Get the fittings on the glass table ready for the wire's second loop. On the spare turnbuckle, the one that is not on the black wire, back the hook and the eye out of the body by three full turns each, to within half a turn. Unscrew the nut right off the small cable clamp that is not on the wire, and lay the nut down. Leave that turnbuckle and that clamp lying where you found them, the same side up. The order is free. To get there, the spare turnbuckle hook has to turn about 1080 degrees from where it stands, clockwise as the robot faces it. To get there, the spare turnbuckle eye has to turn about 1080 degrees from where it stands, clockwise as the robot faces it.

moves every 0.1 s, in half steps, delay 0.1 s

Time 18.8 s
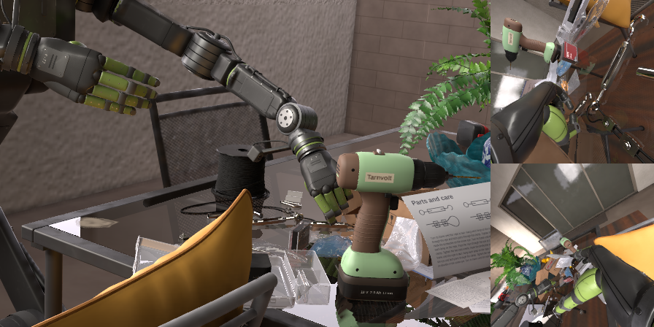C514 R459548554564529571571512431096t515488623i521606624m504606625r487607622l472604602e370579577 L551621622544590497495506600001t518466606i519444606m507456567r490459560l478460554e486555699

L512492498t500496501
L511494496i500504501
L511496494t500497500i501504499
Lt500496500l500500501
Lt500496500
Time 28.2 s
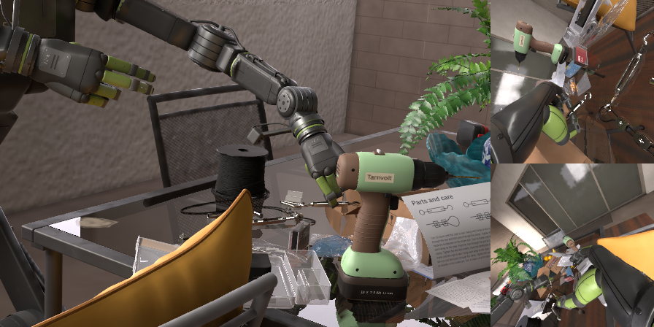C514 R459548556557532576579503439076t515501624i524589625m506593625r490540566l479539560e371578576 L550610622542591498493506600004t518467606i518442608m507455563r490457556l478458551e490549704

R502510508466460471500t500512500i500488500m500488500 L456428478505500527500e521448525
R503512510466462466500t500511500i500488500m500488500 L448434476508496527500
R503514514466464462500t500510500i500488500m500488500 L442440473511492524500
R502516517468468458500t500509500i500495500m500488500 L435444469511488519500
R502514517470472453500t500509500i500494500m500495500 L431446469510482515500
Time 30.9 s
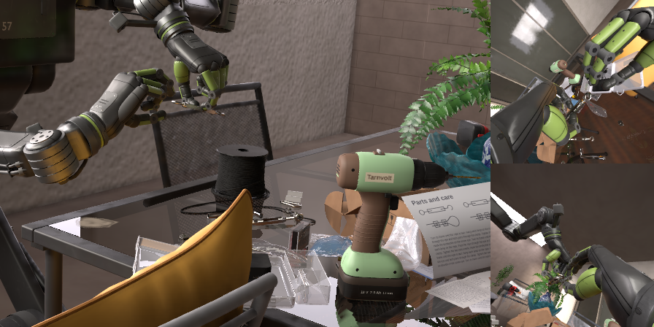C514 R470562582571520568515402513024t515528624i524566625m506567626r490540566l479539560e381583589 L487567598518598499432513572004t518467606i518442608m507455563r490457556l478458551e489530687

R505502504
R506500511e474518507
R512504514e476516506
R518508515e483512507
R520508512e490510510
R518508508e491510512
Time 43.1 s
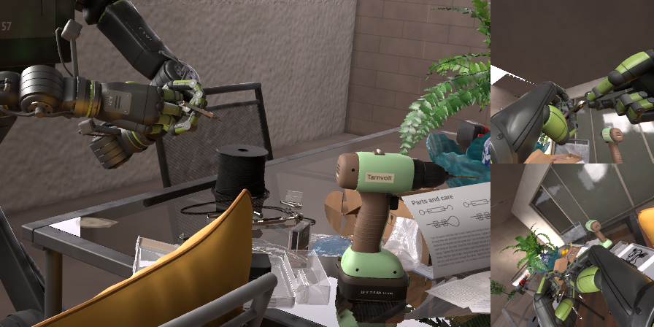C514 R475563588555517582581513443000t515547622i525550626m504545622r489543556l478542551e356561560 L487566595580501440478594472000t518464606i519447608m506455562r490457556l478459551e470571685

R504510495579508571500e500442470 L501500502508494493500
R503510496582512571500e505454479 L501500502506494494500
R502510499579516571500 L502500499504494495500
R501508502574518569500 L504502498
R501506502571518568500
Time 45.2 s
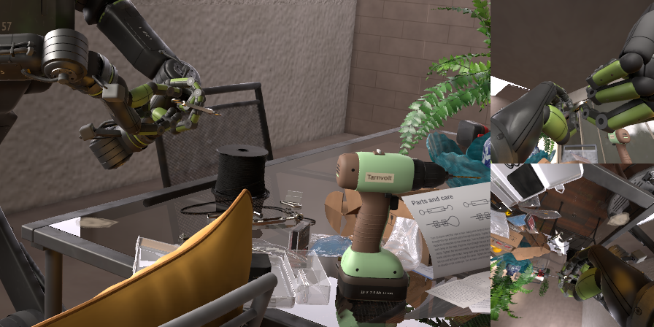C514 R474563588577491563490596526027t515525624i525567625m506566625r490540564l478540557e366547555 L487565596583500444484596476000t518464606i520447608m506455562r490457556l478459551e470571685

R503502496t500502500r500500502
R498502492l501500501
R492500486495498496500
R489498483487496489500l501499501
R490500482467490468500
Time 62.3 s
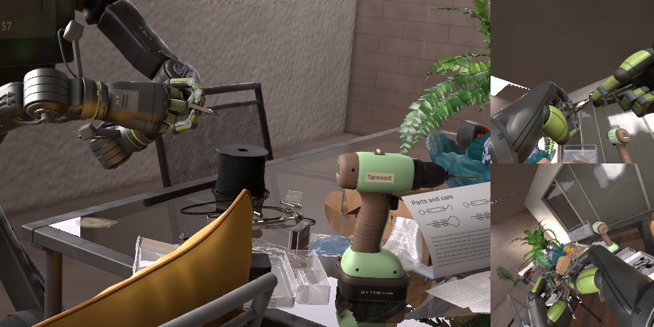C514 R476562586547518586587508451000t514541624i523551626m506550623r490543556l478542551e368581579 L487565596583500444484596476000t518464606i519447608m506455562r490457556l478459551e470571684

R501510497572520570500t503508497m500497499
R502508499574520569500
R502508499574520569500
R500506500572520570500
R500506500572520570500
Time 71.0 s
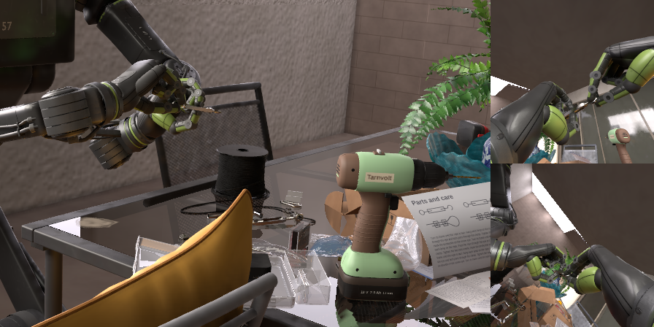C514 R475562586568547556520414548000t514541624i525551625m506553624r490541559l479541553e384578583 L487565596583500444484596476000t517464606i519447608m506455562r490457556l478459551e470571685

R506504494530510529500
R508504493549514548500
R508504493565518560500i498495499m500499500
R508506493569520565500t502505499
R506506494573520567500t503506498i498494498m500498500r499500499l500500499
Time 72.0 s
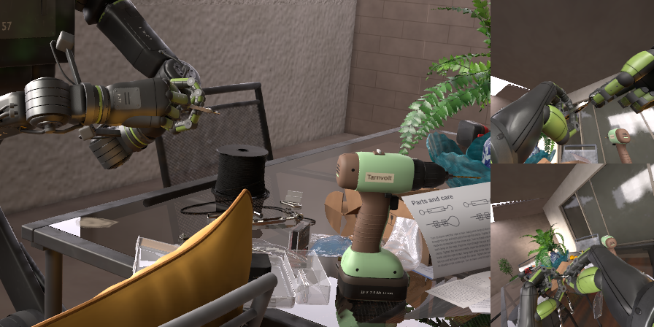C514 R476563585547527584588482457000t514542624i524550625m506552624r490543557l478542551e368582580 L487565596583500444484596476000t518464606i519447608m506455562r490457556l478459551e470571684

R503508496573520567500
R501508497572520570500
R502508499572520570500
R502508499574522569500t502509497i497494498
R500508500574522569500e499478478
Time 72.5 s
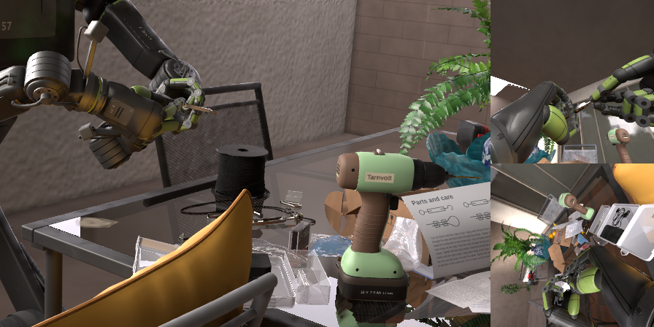C514 R476563585555500584563566459000t514543623i525549625m506551623r490543556l478542551e368576574 L487565596583500444484596476000t518465607i519448608m506455562r490457556l478459551e470571684

R500506500572520570500
R500506500571518568500
R501504502569518565500
R501504502560516556500
R501502502543512541500
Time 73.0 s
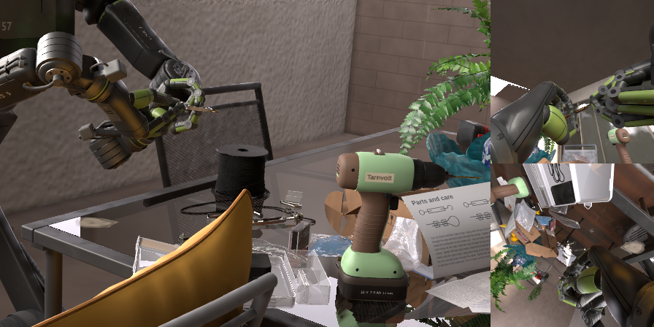C514 R475563585573490567505599510000t512543623i524549625m506551623r490543556l478542551e374571571 L487565596583500444484596476000t517465607i519448608m506455562r490457556l478459551e470571684

R502502499525506525500
Rt504507498
R504504498503500501500t504508498
Rt504509497m499498500
Rt504506498i498495498m500500501
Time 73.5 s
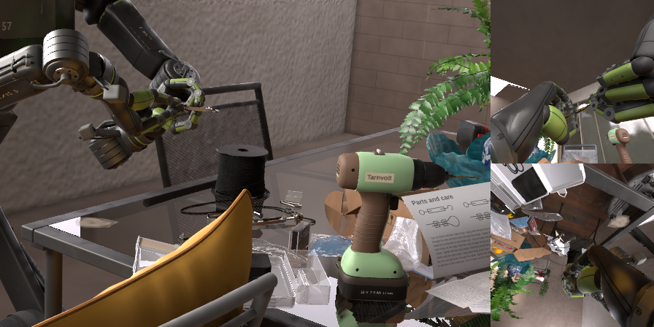C514 R475563586577491563490596526000t512543623i524549625m506550623r490543556l478542551e375570571 L487565596583500444484596476000t517465607i519448608m506455562r490457556l478459551e470571685

Rt503504499i499497499m500501501
Rt503497500i500505501m500506501r500498502l500499501
Rt503489501i501511501m500513502r500500505l501498506
Rt503486501i500515501m500515502r500498506l501498507
Rt502487500i500514499
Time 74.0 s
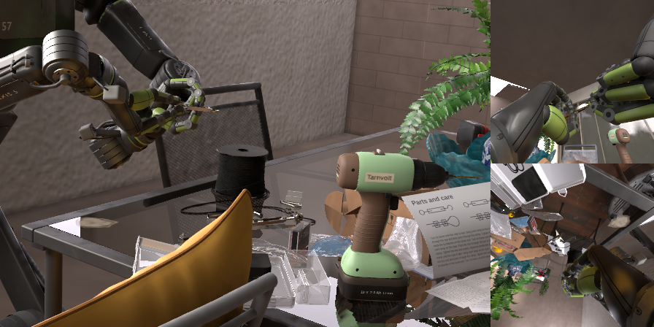C514 R475563586577491563490596526006t514536624i524555627m506559625r490542560l479540555e375570571 L487565596583500444484596476000t517465607i519448608m506455562r490457556l478459551e470571685

Rt501492500m500505500r500500502l500499504
Rt500498500r500500502l500500502
Rr500500502l500500501
R504502498r500500502
R502502495r500500502
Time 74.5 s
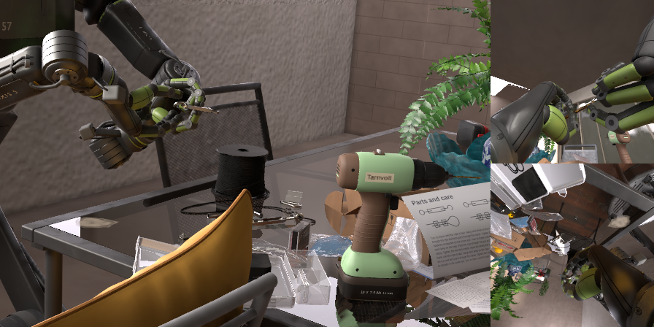C514 R475563585577491563490596526025t515527624i524567625m506567626r490541565l479539559e375570571 L487565596583500444484596476000t517465607i519448608m506455562r490457556l478459551e470571685

R497502490496498497500
R490500482486496487500r500499501
R489498479471492472500
R492498481452488453500
R497498486436482441500
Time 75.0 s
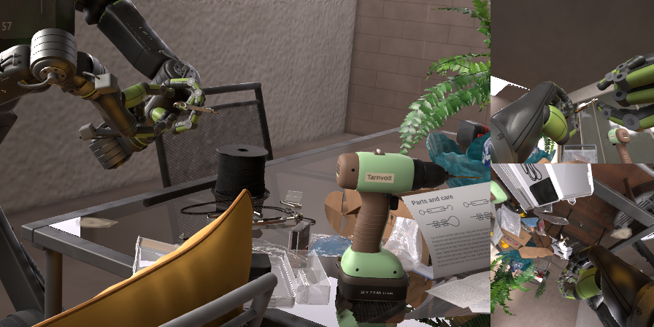C514 R472562582571490569510599504025t515527624i524567625m506567626r490540566l479539559e370571570 L487565596583500444484596476000t517465607i519448608m506455562r490457556l478459551e470571685

R500500488431480435500
R503500489429480432500
R504498491427482433500
R505498493427482433500
R504496495428480430500
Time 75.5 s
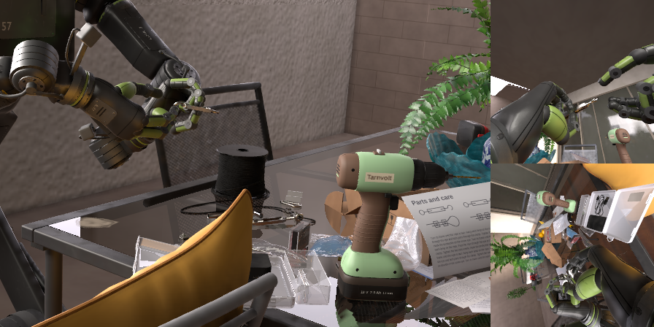C514 R471562580553503585568558455025t515527624i524567625m506567626r490540566l479539559e364577573 L487565596583500444484596476000t517465607i519448608m506455562r490457556l478459551e470571685

R505498497429480432500
R504498498427480433500
R504498498427480433500
R504500498427482433500
R503500501426480431500
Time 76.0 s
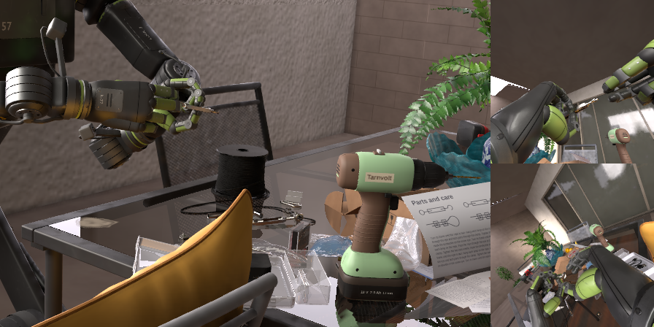C514 R470561580547530583587473460025t515527624i524567625m506567626r490540566l479539559e367582579 L487565596583500444484596476000t517465607i519448608m506455562r490457556l478459551e470571685

R504500503427480433500
R504498503427480433500
R501502502426480431500
R501502502429480432500
R501504502431480435500
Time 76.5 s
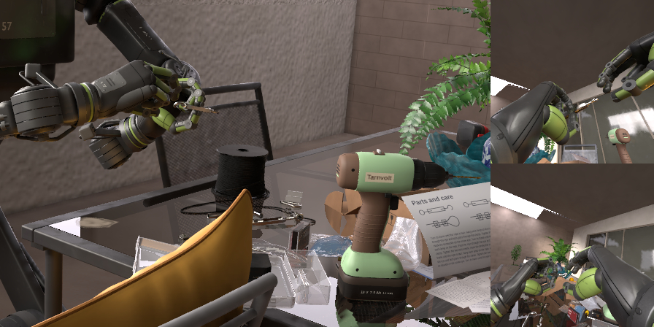C514 R470561580559547566551415515025t515527624i524567625m506567626r490540566l479539559e377581583 L487565596583500444484596476000t517465607i519448608m506455562r490457556l478459551e470571685

R501504502440484444500
R503504501458488461500
R503504501476492477500
hold
R505504497497500499500
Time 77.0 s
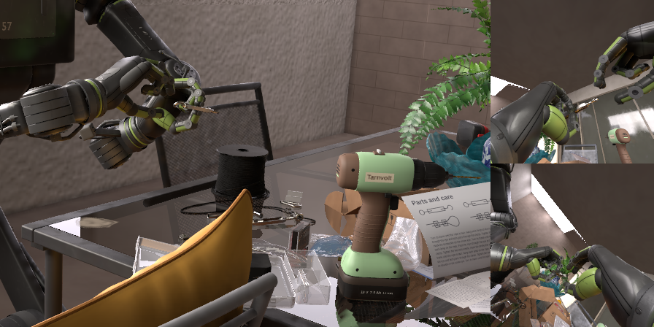C514 R470561581568547556519414548025t515527624i524567625m506567626r490540566l479539559e382578582 L487565596583500444484596476000t517465607i519448608m506455562r490457556l478459551e470571685

hold
hold
R511504499
R517504502
R521506509
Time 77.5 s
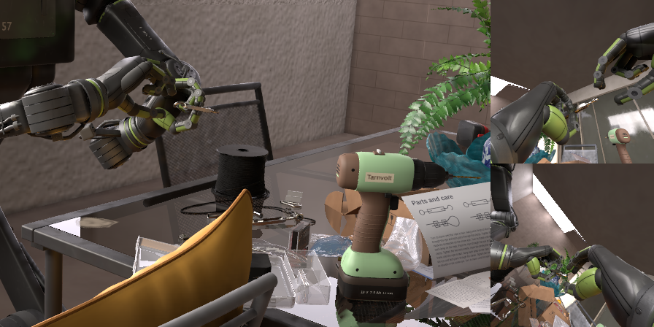C514 R471561581568547556519415549025t515527624i524567625m506567626r490540566l479539559e383577582 L487565596583500444484596476000t517465607i519448608m506455562r490457556l478459551e470571685

R523508513
R521510514
R519508510 Lt503488494i503511492
R515508506
R511506503
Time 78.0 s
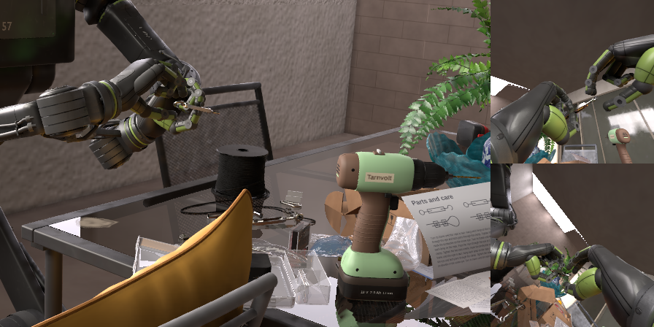C514 R475562584568547556519415549025t515527624i524567625m506567626r490540566l479539559e385577584 L487565596583500444484596476000t518465607i519448608m506455562r490457556l478459551e470571685

R508506502
hold
hold
hold
Rt500505500i500495500m500494500
hold
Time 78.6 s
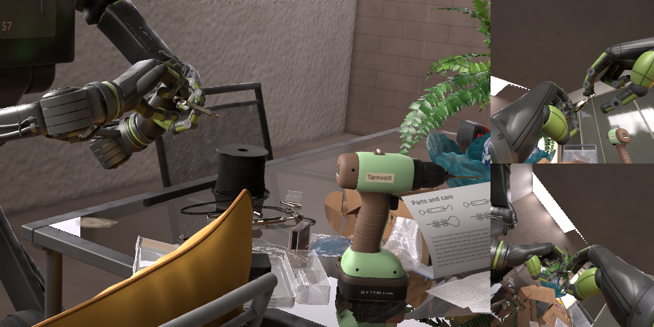C514 R476562585568547556519415549023t515528625i524566625m506566626r490540566l479539559e385577584 L487565596583500444484596476000t519465607i519448608m506455562r490457556l478459551e470571685

Rt500505500i500495500m500494500
Rt500505500i500494500m500494500
Rt500505500i500494500m500494500
Rt500505500i500494500m500494500
Rt500505500i499493500m500494500
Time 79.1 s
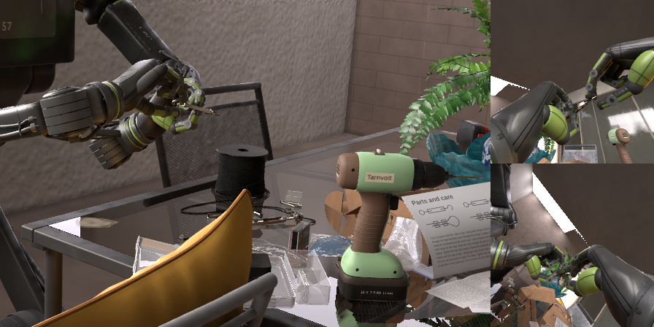C514 R476562585568547556519415549006t515536625i524557626m506556626r490540566l479539559e385577584 L487565596583500444484596476000t518465607i519448608m506455562r490457556l478459551e470571685

Rt500505500i499493500m500494499
Rt500505500
Rt500503499i500496498
Rt501507497i499494497m500496498r500500499l500500499
Rt501511496i498493497m500495497r500500497l501500497
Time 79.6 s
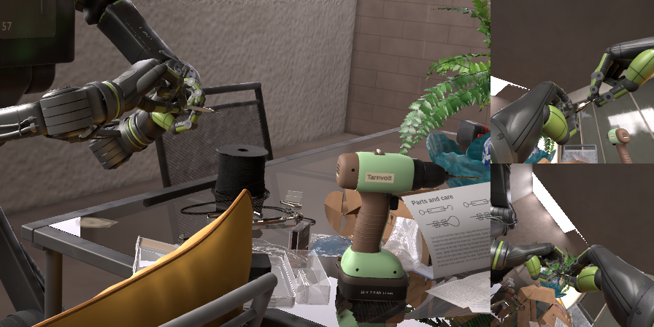C514 R476562585568547556519415549000t515541624i524552626m506551625r490540566l479539559e385577584 L487565596583500444484596476000t518465607i519448608m506455562r490457556l478459551e470571685

Rt501511496i498493497m500494497
Rr500500497
Rt501509497r500500497l501500498
Ri498493498m499496498l500500498
R504504495506502506500r500500497l500500498
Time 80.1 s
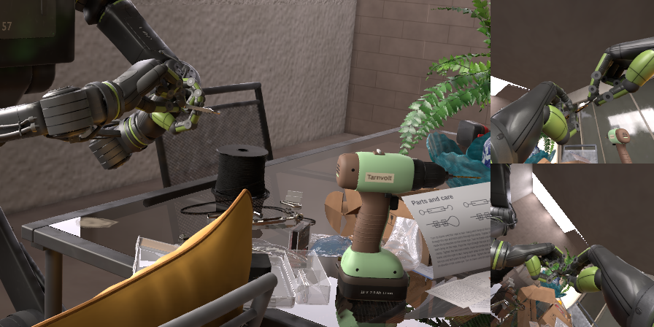C514 R476562585568547556519415549000t515542624i524552626m507549625r490540561l479539555e385577584 L487565596583500444484596476000t518465607i519448608m506455562r490457556l478459551e470571685

R504504495515504515500r500500497l500500498
R506504494530508529500t501510496l500501498
R508504493551514547500r500501497l500501498
R508504493565518560500t501509497l500501498e451532506
R508506493569520565500t501510497
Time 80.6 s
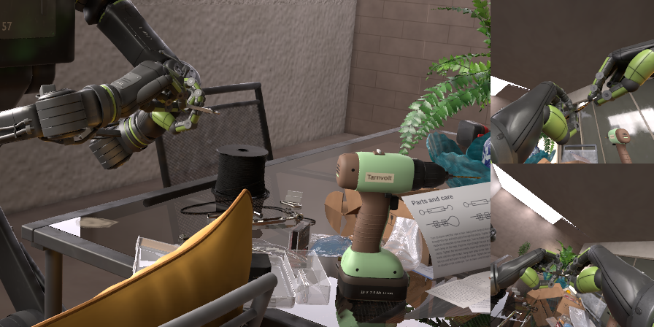C514 R476562585558547567552416514000t515542624i524551626m506549625r490541557l479540552e381581585 L487565596583500444484596476000t518465607i519448608m506455562r490457556l478459551e470571685

R506506494571522568500r500501499l500501499 Lt501488493i502511493
R506506494573520567500
R506508494573520567500i498493497m499495498r499502499
R505510493574520569500
R504508495574522569500
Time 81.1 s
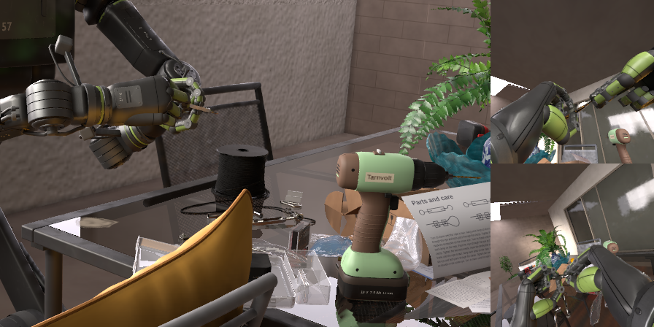C514 R476563584547529584588474460000t515542624i524550625m506549625r490542556l478541551e371583582 L487565596583500444484596476000t518464606i520448608m506455562r490457556l478459551e470571685

R503508496574522569500i498494498
R503508496574520569500
R503508496574520569500
R501508497571520568500
R500508500571520568500
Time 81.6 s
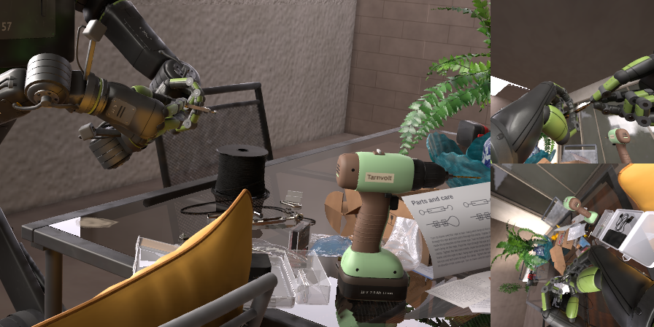C514 R476563585553502584567560456000t514543624i524550626m505549625r490542556l478541551e368578575 L487565596583500444484596476000t518464606i520448608m506455562r490457556l478459551e470571684

R500508500574520569500
R500506500575520571500
R500504500571520568500
R500504500570518566500
R500504500559516554500
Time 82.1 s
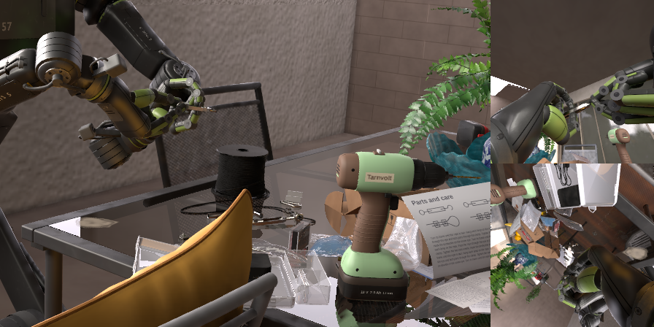C514 R476563585572490569508599506000t514542624i524550626m505549625r490542556l478541551e375572572 L487565596583500444484596476000t518464606i520448608m506455562r490457556l478459551e470571684

R502502499542510539500
R502502499523504522500
R504504498509502509500
R504504498
L504502500500500500500
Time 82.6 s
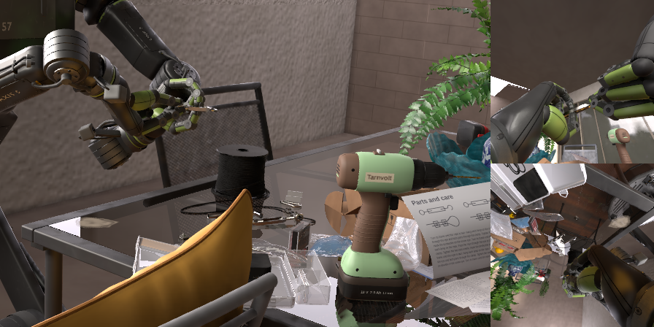C514 R476563585578491563490596525000t514542624i524550626m505549625r490542556l478541551e377571572 L487565596583500444484596476000t518464606i520448608m506455562r490457556l478459551e470571684

hold
Rt501505498i499497499m500497499
Rt500501500i500499500m500499500
Rt500498500i500502500m500502500
Rt500496500i500505500m500505500
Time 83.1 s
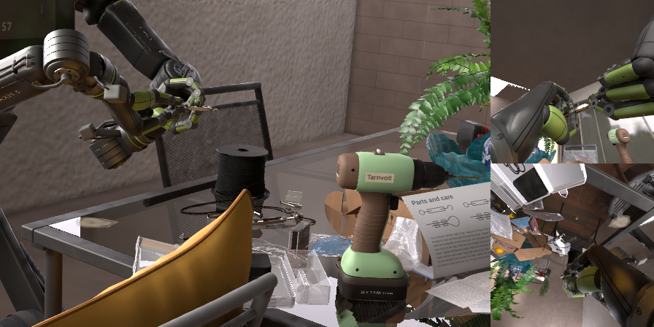C514 R476563585577491563490596525000t514540625i525551626m505549625r490542556l478541551e377571572 L487565596583500444484596477000t518464606i520448608m506455562r490457556l478459551e470571685

Rt500491499i499512499m500512500r500499502l500499501
Rt501485499i501518499m500514500r501497503l500499504
Rt502485499i500515498m501513500r500498506l500499503
Rt501493500i500507499m501507500r500499504l501499505
Rt500500501r500500503
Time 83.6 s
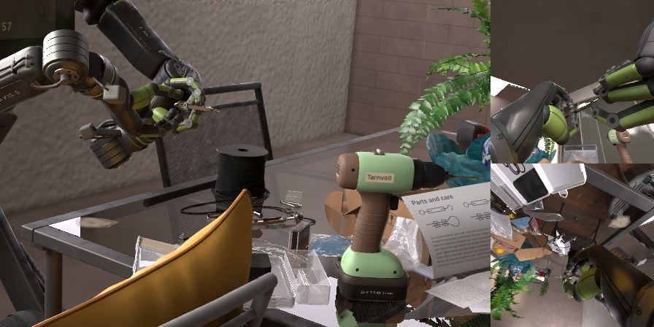C514 R475563585578491563490596526028t515524623i524568625m506566625r490540561l478540555e377571572 L487565596583500444484596476000t518464606i520448608m506455562r490457556l478459551e470571685

Rr500500502l500500503
R504502498r500500502l500500502
R502502495i500499501r500500502
R496500489495498496500r500500502
R488498482486496487500r500500502l501500501
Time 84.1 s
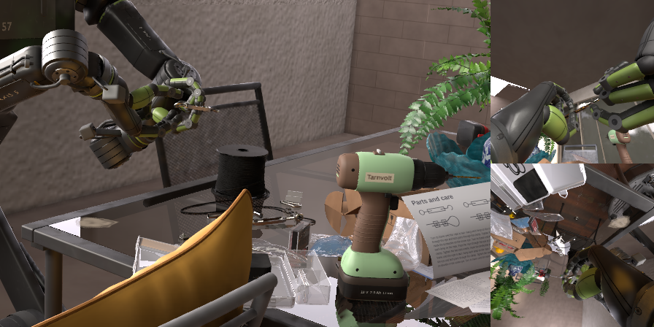C514 R475563584577491563492597524025t515527625i524567626m506566625r490540564l478540559e376571571 L487565596583500444484596476000t518464606i520448608m506455562r490457556l478459551e470571685

R487498480469492472500
R494500481449486453500
R500500487435482440500l500499500 Lt503489494
R501500490430480434500
R503498489429480432500
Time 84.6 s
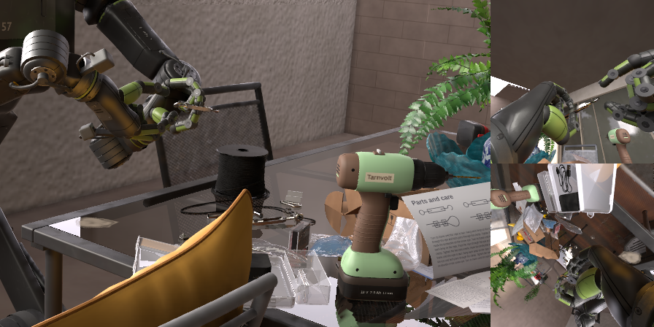C514 R471562580563493577536591479025t515527625i524566626m506566625r490540566l479539559e368574572 L487565596583500444484596476000t518464606i520448608m506455562r490457556l478459551e470571685

R504498491429480432500
R503498494427480433500
R504498495427482433500
R505498497429480432500
R505498497427480433500
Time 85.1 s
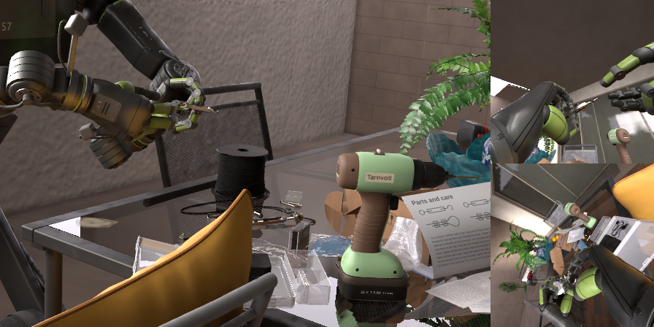C514 R471561579548513587583524450025t515527625i524566626m506566625r490540566l479539559e365580577 L487565596583500444484596476000t518464606i520448608m506455562r490457556l478459551e470571685

R504498498426482431500
R503498501427480433500
R503498501427480433500
R503498501426480431500
R503502501426480431500
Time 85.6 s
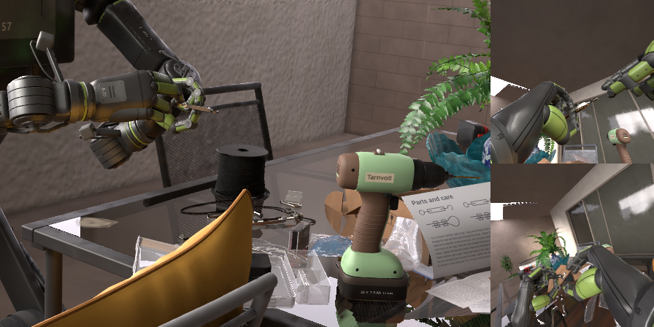C514 R471561579550540577578441480025t515527625i524566626m506566625r490540566l479539559e372583582 L487565596583500444484596476000t518464606i520448608m506455562r490457556l478459551e470571685

R501502502427480433500
R501502502430480434500
R502502504431480435500
R501504502441484446500
R503504501458488461500
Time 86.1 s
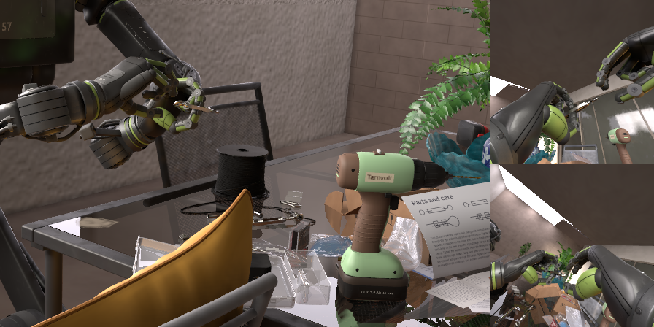C514 R470560580565548558529413539025t515527625i524566626m506566625r490540566l479539559e381578582 L487565596583500444484596476000t518464606i520448608m506455562r490457556l478459551e470571685

R504504498477494478500
hold
hold
hold
R510504501
R515504506
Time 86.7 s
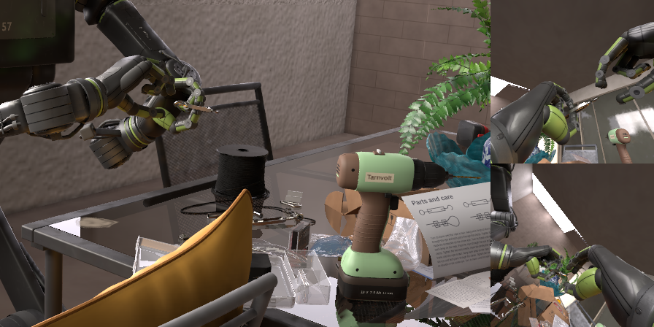C514 R470560580569547555520415549025t515527625i524566626m506566625r490540566l479539559e383577582 L487565596583500444484596476000t518464606i520448608m506455562r490457556l478459551e470571685

R520506512
R521508514
R521510514
R519508510e488508502
R515506506e482506496
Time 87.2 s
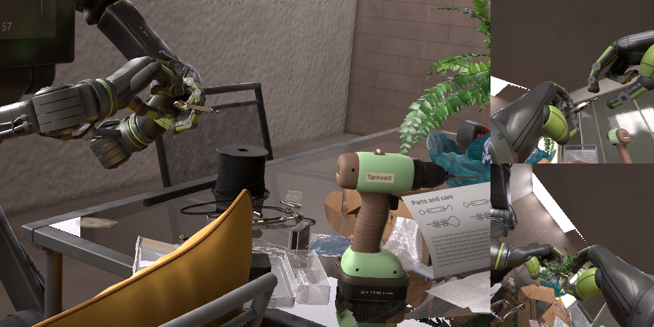C514 R475561584568547556520415549025t515527625i524566626m506566625r490540566l479539559e385577583 L487565596583500444484596476000t518464606i520448608m506455562r490457556l478459551e470571685

R511506503e480508497
hold
hold
hold
Rt500506500i500494500m500495500
hold
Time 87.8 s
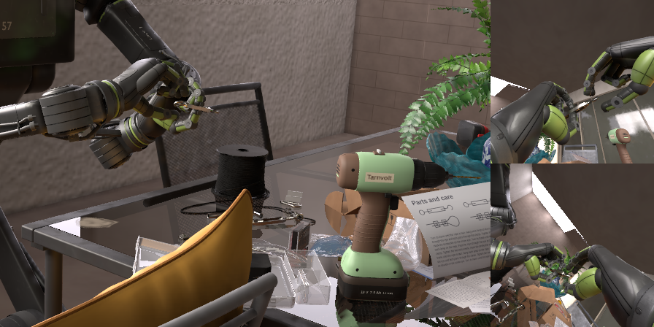C514 R476562585568547555520415549024t515527625i524566626m506566625r490540566l479539559e384577582 L487565596583500444484596476000t518464606i520448608m506455562r490457556l478459551e470571685

Ri500493499m500495500
Rt500505499i500493499m500495500
Rt500505500i500494500m500495500
Rm500495500
Rt500504500i500495500m500495500
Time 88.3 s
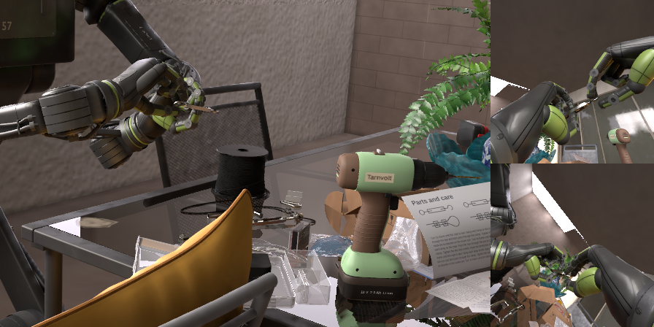C514 R476562585568547555520415548006t515536624i524556626m506558625r490540566l479539559e384577582 L487565596583500444484596476000t518464606i520448608m506455562r490457556l478459551e470571685

Rt500505500i500495500m500499500
Rt500502500i499497500m500499500
Rt501505498i499498498m500498498
Rt501509496i498496497m499495497r500500497l501501498
Rt501510496
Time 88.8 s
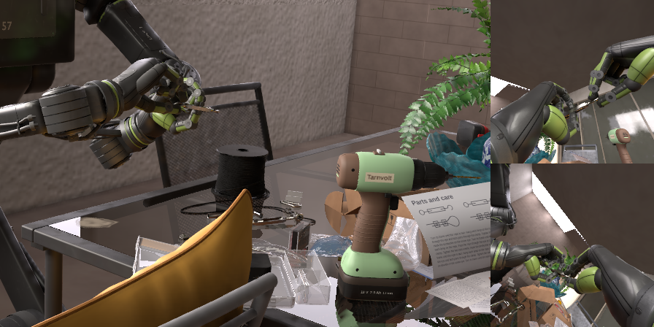C514 R476561585568547555520415548001t515538625i524552626m507556625r490540566l479539559e384577582 L487565596583500444484596476000t518464606i520448608m506455562r490457556l478459551e470571685

Rm500496499r500500497l501500497
Ri499495499r500500497l500500498
Rl500500498
Rt501502500i499496499m500501500r500500497l500500498
Rt501500501i499497499l500501498
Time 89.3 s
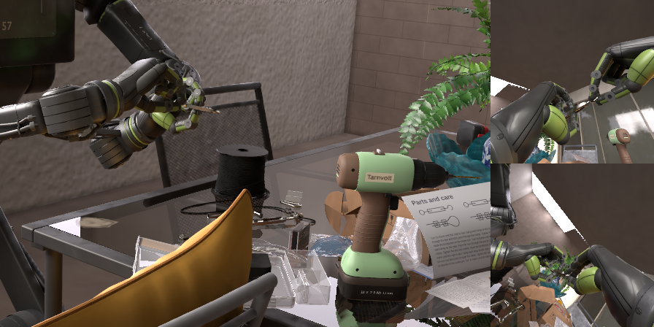C514 R476562585568547555520415548000t514541623i524552625m506552624r490540561l479539555e384577582 L487565596583500444484596476000t519464606i520448608m506455562r490457556l478459551e470571685

Rt502501500r500501498
Rt502503499
Rm500500501r500502500
R505504497505500504500
R505504497515504515500
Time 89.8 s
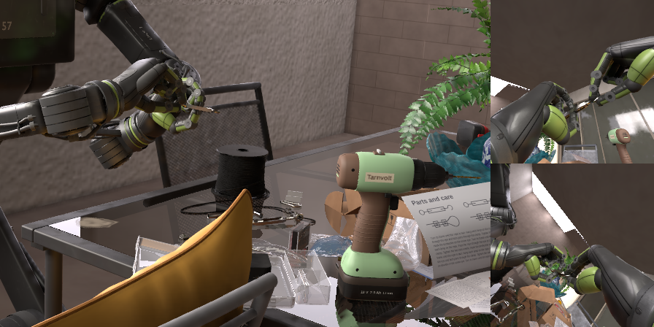C514 R476562585568547556521414547000t514540624i523552625m506553624r490541559l479540554e384577582 L487565596583500444484596476000t519464606i520448608m506455562r490457556l478459551e470571685

R507504496532510530500
R508504493552514549500
R508504493566518562500
R508506493573520567500i499496499m500499500
R506508494574522569500t501504499m500499499r500500499
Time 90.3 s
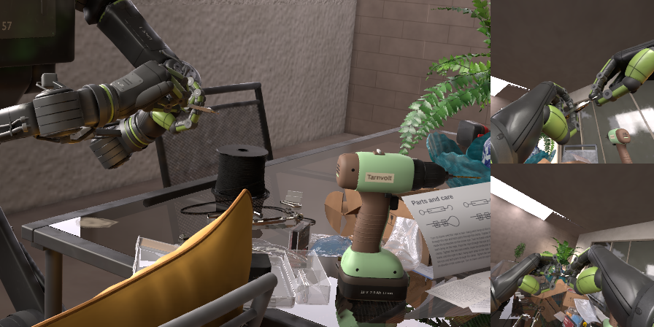C514 R476562584554545571564423500000t514540624i523552625m506553625r490542559l479540554e378581584 L487565596583500444484596476000t519464606i520448608m506455562r490457556l478459551e470571685

R506508494575522571500t501505499i499495498m500498499l500501499e438512482
R506508494576522568500t501507498r499501498l500501498e439502472
R504508495573520567500t502508498i499495498m500498499r499501498e447494470
R503508496573520567500t503508497i499495498e455486468
R503508496573520567500i499494498m500497499r500501498l500500499
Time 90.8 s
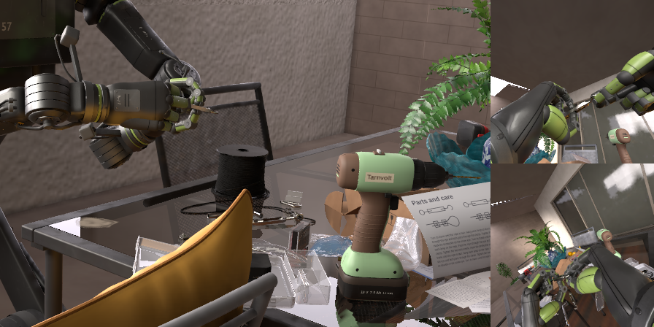C514 R476562584547523585588494453000t514542623i524551625m506552624r490543557l478541552e367580577 L487565596583500444484596476000t519464606i520448608m506455562r490457556l478459551e470571685

R503510496573520567500
R503508496574520569500t502506498i498493497
R502508499575520571500
R502508499573520572500
R501508497574522573500
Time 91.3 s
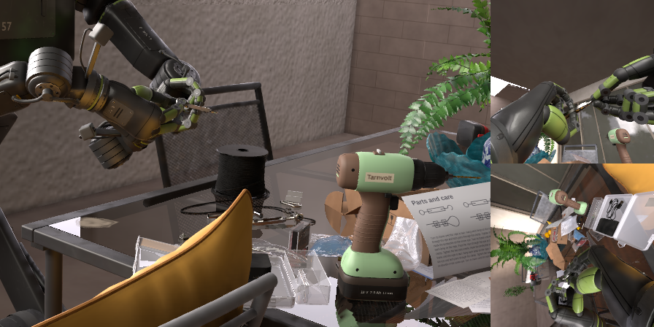C514 R476563585557497582555575464000t514542623i524550625m506550623r490543556l478541551e367573570 L487565596583500444484596476000t519464606i520448608m506455562r490457556l478459551e470571685

R500506500576522573500t502509497i498495498
R498504501575520571500
R499504503575520571500
R501502502575520571500
R501502502573520567500
